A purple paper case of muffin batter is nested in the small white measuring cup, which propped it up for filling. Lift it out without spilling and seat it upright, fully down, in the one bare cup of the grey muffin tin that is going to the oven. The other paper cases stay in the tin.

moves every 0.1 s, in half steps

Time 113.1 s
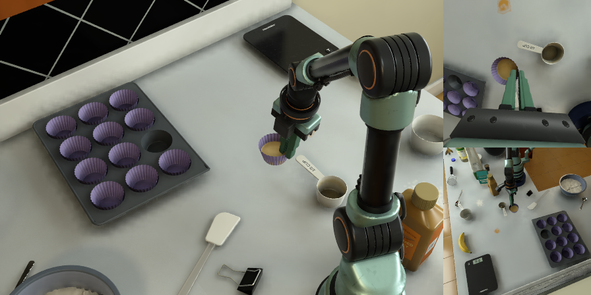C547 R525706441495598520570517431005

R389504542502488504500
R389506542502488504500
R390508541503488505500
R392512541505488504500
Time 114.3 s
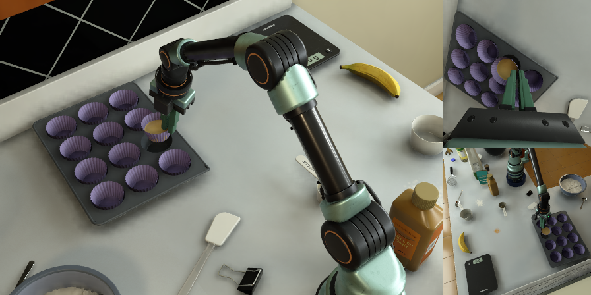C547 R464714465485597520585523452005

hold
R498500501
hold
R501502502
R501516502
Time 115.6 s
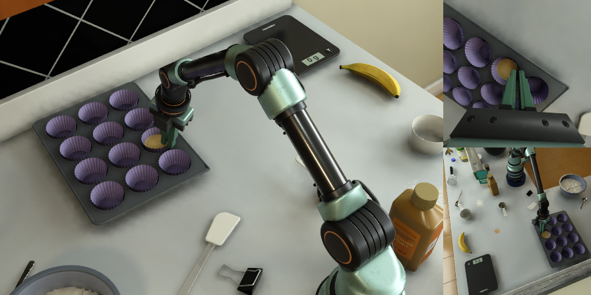C547 R463726466485597521585523452005

hold
hold
R500502500500500500510
R500502500500500500506
hold
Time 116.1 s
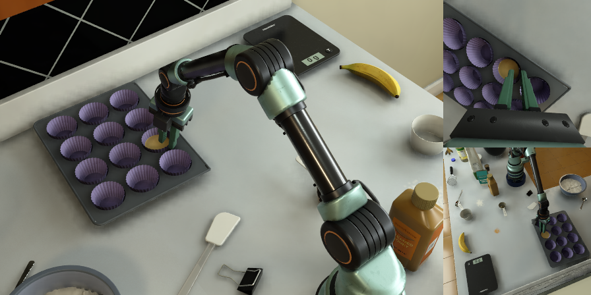C547 R463726467484597521585524453015

hold
R503498496
R503488496
R503474494
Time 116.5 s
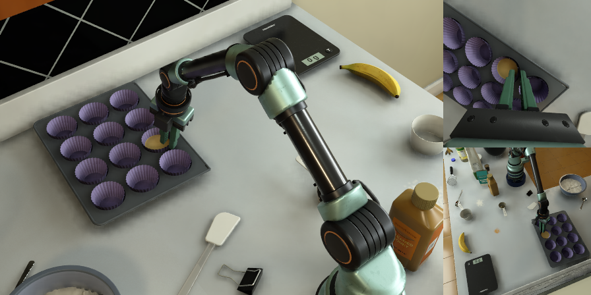C547 R463726466485597521585523452011

R507460492
R505448493500500500540
R503436496500500500540
R501434497500500500540
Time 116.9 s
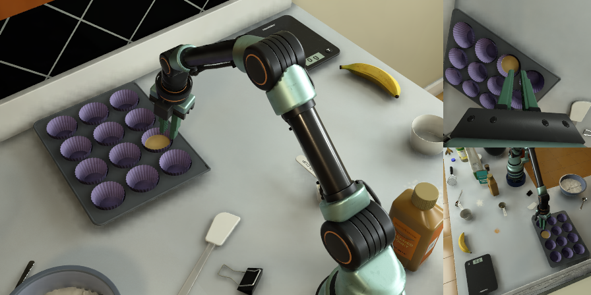C547 R464714465485597521585524452029

R500438500500500500540
R500456500500500500529
R500480500
hold
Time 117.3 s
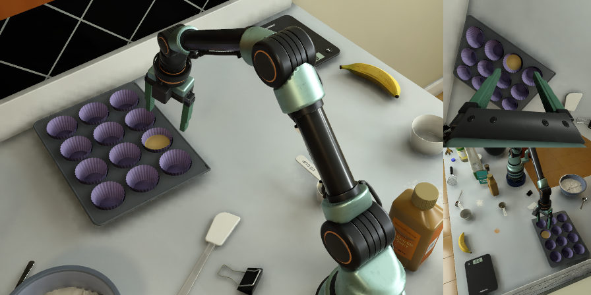C547 R465705464484597521585524453080

hold
hold
hold
hold
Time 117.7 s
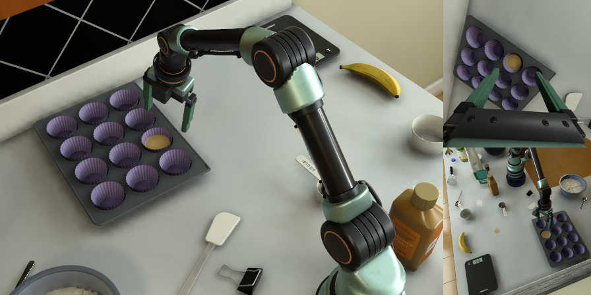C547 R464705464484597521585524453080

hold
hold
hold
hold
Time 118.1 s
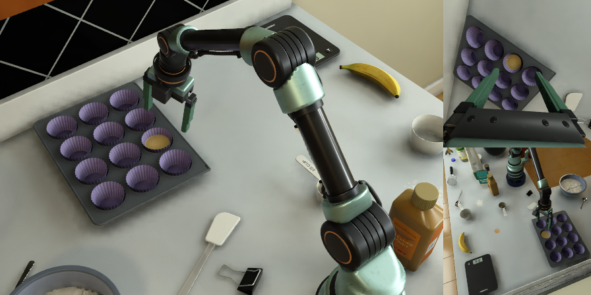C547 R464705464484597521585524453080

done
